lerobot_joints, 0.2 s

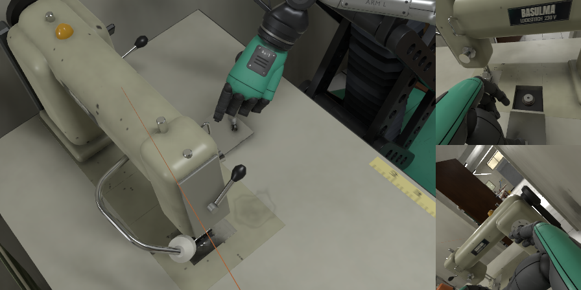R joints -46 14 12 119 132 -34 -31, 311 -193 977, 42 90 -6, 91 -42 3, 96, tips 15 -12 123, 21 106 124, 4 106 125, -13 107 122, -28 104 102. L joints 7 23 -50 110 -17 -69 94, 406 22 860, 20 -37 -91, -88 -47 -1, 37, tips 15 -11 125, 15 -82 125, 6 -44 74, -10 -41 66, -21 -39 59. Torso joints 376. Camera 746 559 1645, -28 -50 -82, -77 63 -12
{"right_j1.pos": -46.2, "right_j2.pos": 14.3, "right_j3.pos": 11.9, "right_j4.pos": 119.1, "right_j5.pos": 131.6, "right_j6.pos": -34.1, "right_j7.pos": -30.7, "right_grip.pos": 100, "right_thumb_x.pos": 14.9, "right_thumb_y.pos": -12.0, "right_thumb_z.pos": 123.1, "right_index_x.pos": 21.1, "right_index_y.pos": 105.6, "right_index_z.pos": 124.2, "right_middle_x.pos": 3.9, "right_middle_y.pos": 106.3, "right_middle_z.pos": 125.3, "right_ring_x.pos": -12.6, "right_ring_y.pos": 106.7, "right_ring_z.pos": 121.6, "right_little_x.pos": -28.1, "right_little_y.pos": 104.4, "right_little_z.pos": 102.2, "left_j1.pos": 6.6, "left_j2.pos": 22.8, "left_j3.pos": -49.5, "left_j4.pos": 110.1, "left_j5.pos": -16.7, "left_j6.pos": -68.9, "left_j7.pos": 94.1, "left_grip.pos": 38, "left_thumb_x.pos": 14.7, "left_thumb_y.pos": -11.3, "left_thumb_z.pos": 124.5, "left_index_x.pos": 15.3, "left_index_y.pos": -82.0, "left_index_z.pos": 125.4, "left_middle_x.pos": 6.5, "left_middle_y.pos": -43.9, "left_middle_z.pos": 74.0, "left_ring_x.pos": -9.7, "left_ring_y.pos": -40.7, "left_ring_z.pos": 65.7, "left_little_x.pos": -21.2, "left_little_y.pos": -38.7, "left_little_z.pos": 59.3, "t1.pos": 376.3}

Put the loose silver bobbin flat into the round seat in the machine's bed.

{"right_j1.pos": -46.1, "right_j2.pos": 14.3, "right_j3.pos": 11.9, "right_j4.pos": 119.1, "right_j5.pos": 131.6, "right_j6.pos": -34.0, "right_j7.pos": -30.7, "right_grip.pos": 100, "right_thumb_x.pos": 14.9, "right_thumb_y.pos": -12.0, "right_thumb_z.pos": 123.1, "right_index_x.pos": 21.1, "right_index_y.pos": 105.6, "right_index_z.pos": 124.3, "right_middle_x.pos": 3.9, "right_middle_y.pos": 106.3, "right_middle_z.pos": 125.3, "right_ring_x.pos": -12.6, "right_ring_y.pos": 106.7, "right_ring_z.pos": 121.6, "right_little_x.pos": -28.1, "right_little_y.pos": 104.3, "right_little_z.pos": 102.2, "left_j1.pos": 4.4, "left_j2.pos": 22.5, "left_j3.pos": -49.8, "left_j4.pos": 113.7, "left_j5.pos": -19.0, "left_j6.pos": -73.0, "left_j7.pos": 95.1, "left_grip.pos": 38, "left_thumb_x.pos": 14.8, "left_thumb_y.pos": -11.0, "left_thumb_z.pos": 124.5, "left_index_x.pos": 15.3, "left_index_y.pos": -82.2, "left_index_z.pos": 125.4, "left_middle_x.pos": 6.5, "left_middle_y.pos": -43.8, "left_middle_z.pos": 74.0, "left_ring_x.pos": -9.8, "left_ring_y.pos": -40.7, "left_ring_z.pos": 65.9, "left_little_x.pos": -20.9, "left_little_y.pos": -38.7, "left_little_z.pos": 59.3, "t1.pos": 376.3}
